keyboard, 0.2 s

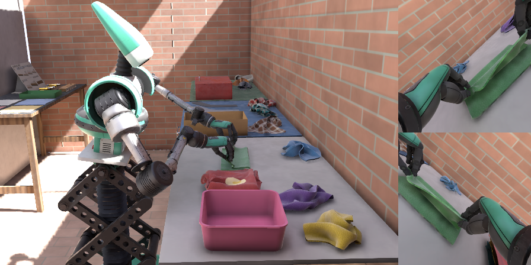R 112 545 1574, 48 87 13, 84 -49 22, 0, tips 18 40 125, 22 51 126, 5 46 125, -13 47 122, -28 49 109. L 145 549 1800, 43 88 -21, -80 48 36, 0, tips 14 -36 125, 22 -52 126, 2 -51 126, -13 -48 122, -28 -49 110. Base. Camera 600, -1 27 96, 100 2 0

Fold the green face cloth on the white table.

R> a5 f12 w1 L> a3 f11 x1
